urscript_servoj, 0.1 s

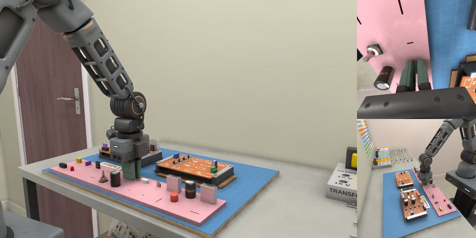R joints 9 24 119 0 37 -88, 446 -59 35, 0 0 -100, 98 -18 0, 8. Torso joints 493. Base. Camera -141 -496 306, 88 44 -17, 44 -90 -1
servoj([0.1499, 0.4125, 2.0808, -0.0027, 0.6484, -1.5337])
rq_move(233)
set_torso([0.493])
set_base([0.000, 0.000, 0.0000])

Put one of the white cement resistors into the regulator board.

servoj([0.1498, 0.4064, 2.0805, -0.0027, 0.6548, -1.5339])
rq_move(255)
set_base([0.000, 0.000, -0.0001])
